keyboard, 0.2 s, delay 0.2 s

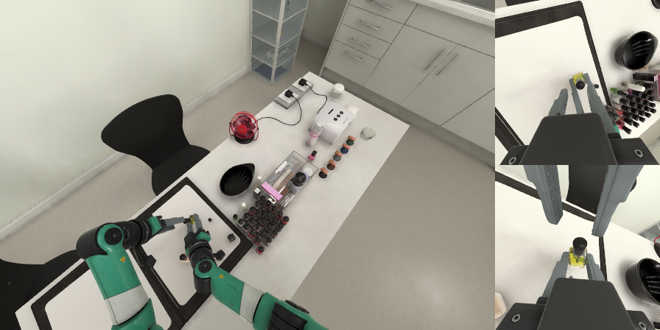R -209 714 132, -40 60 70, 64 -37 68, 29. L -240 635 108, 27 91 30, 80 -39 46, 34. Base. Camera 763, 0 89 46, 100 0 0

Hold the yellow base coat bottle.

R> x29
